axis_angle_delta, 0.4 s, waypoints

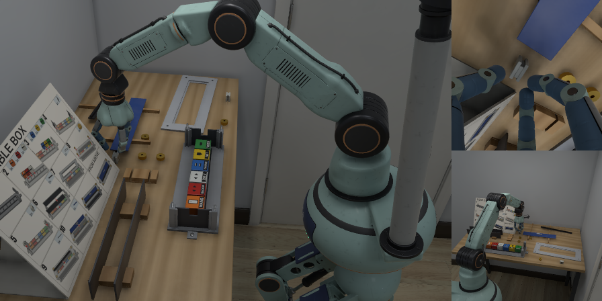R 573 -127 854, 0 0 -100, -100 -5 0, 21, tips 0 -36 146, 9 5 147, -9 5 147. Base. Camera 281 896 1620, -1 -80 -59, -100 -3 6

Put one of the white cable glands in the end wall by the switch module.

position: 0.3 0.0 -3.4; rotation: 0.01 0.04 -1.00 0.5; gripper: 2.1; thumb: 0.0 0.0 0.0; index: 0.0 0.0 0.0; middle: 0.0 0.0 0.0
base: 0.0 0.0 0.0
